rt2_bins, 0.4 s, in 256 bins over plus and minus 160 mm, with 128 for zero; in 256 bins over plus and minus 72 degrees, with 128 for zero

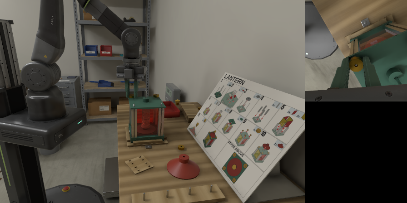R 422 75 168, 0 0 -100, 100 6 0, 22. Base. Camera 688 -660 406, -22 92 -32, 97 24 3

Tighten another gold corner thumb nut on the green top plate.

0 128 128 128 128 129 45 255 128 128 128
